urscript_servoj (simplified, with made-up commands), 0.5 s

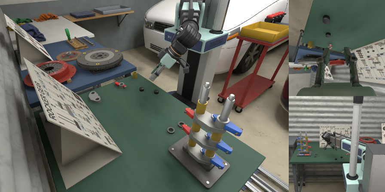R joints -39 89 59 59 -36 -89 90, 588 259 886, 38 -45 -81, 77 63 1, 40. Torso joints 586. Camera 1031 759 1264, -49 -63 -60, -78 62 -2
servoj([-0.6755, 1.5598, 0.059, 0.059, -0.6316, -1.5506, 1.5706])
rq_move(148)
set_torso([0.586])

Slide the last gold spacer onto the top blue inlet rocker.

servoj([-0.4841, 1.4952, 0.031, 0.031, -0.6236, -1.5673, 1.6957])
